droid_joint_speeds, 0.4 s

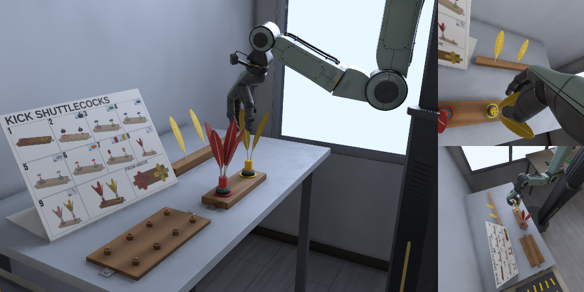R joints -41 -4 121 -11 -101 40, 379 245 1004, -31 6 -95, 95 -3 -31, 28, tips 20 32 149, 31 79 150, 8 79 150, -13 48 80. Torso joints 832. Base. Camera -632 945 1344, 81 -49 -31, -52 -85 1

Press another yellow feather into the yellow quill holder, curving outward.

[-0.03, 0.13, 0.33, -0.21, -0.24, -0.13, 0.76, 0.000, 0.000, 0.000, 0.000, 0.000, 0.000, 0.000, 0.000, 0.000, 0.000, 0.000, 0.000, 0.000, 0.000, 0.000, 0.000]
